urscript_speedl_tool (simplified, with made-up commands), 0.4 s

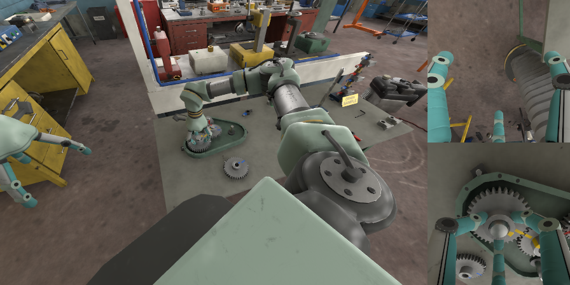R -72 555 492, 1 100 0, 65 -1 76, 43, tips 0 -28 146, 25 15 146, -27 16 146. L -400 330 195, 0 100 0, 75 0 66, 142, tips 0 82 147, 71 -41 147, -71 -41 147. Base. Head -41 50. Camera 609, 0 76 65, 100 0 0

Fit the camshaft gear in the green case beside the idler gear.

right: speedl(in_tool([-0.006, 0.002, -0.051, 0.00, 0.00, 0.00]), a=5)
right: rq_move(161)
right: set_thumb([0.000, -0.028, 0.006])
right: set_index([0.033, 0.017, 0.008])
right: set_middle([-0.033, 0.018, 0.008])
left: speedl(in_tool([0.000, 0.000, 0.000, 0.00, 0.00, 0.00]), a=5)
left: rq_move(0)
left: set_thumb([0.000, 0.000, 0.000])
left: set_index([0.000, 0.000, 0.000])
left: set_middle([0.000, 0.000, 0.000])
set_base([0.000, 0.000, 0.000])
set_head([0.00, 0.00])
